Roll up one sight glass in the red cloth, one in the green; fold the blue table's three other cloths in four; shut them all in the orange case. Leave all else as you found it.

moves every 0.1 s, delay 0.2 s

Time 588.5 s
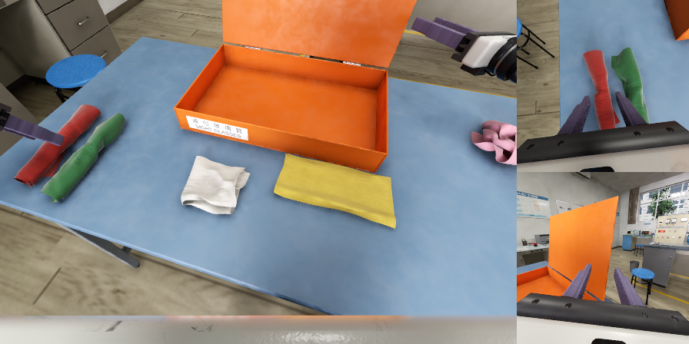C555 R595562398460511591591516538054e629543263 L378602348511591539596499473062e365529247 E500555

R497504485494501495500 L501502502
R497505485493502495500 L501502501
R499503488495502496500 L500502501
L500501500
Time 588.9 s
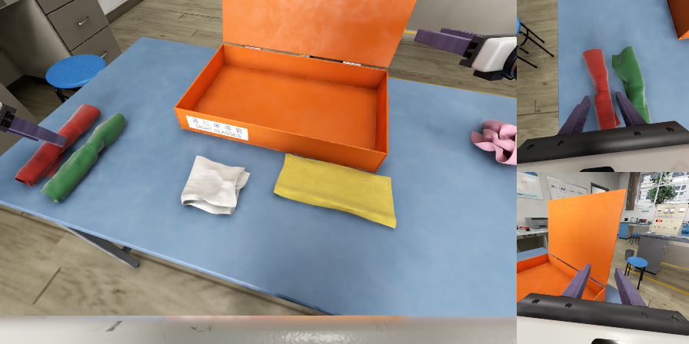C555 R595564389466525591594511532057e633530256 L378604349511592538596499473062e365529249 E500555

hold
Re500501501
R500500500e501503500
Re502507499
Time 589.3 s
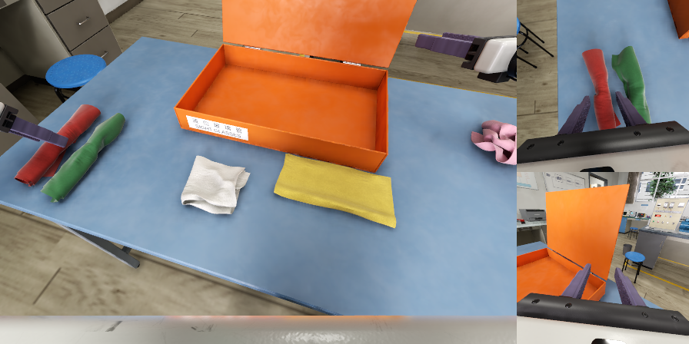C555 R594565386469530590595509530057e633524255 L379604349511592538596499473062e365530249 E500555

hold
hold
hold
Re501505500
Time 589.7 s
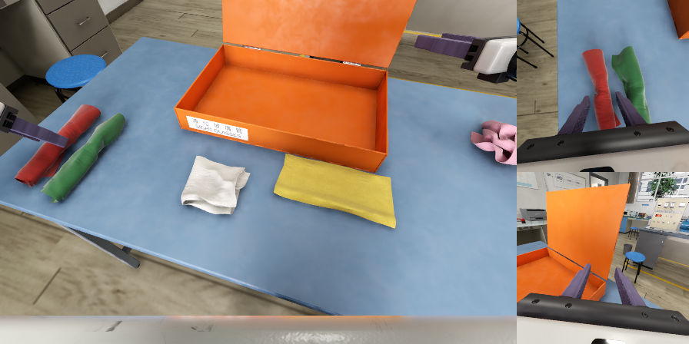C555 R594565386468530590595509530057e633525254 L379604349511592538596499473062e365530249 E500555

hold
Re502509498
hold
Re502509498
